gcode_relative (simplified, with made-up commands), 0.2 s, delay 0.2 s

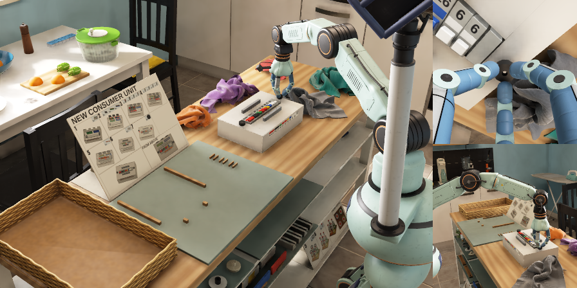R 567 -334 109, 0 0 -100, 21 -98 0, 15, tips 0 -16 147, 13 7 146, -14 8 146. Base. Camera -331 1342 1074, 49 -68 -54, -81 -59 0

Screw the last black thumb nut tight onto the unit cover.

G91 G1 X0.1 Y-0.2 Z0.9 A0.3 B0.1 C-25.7 S18.0
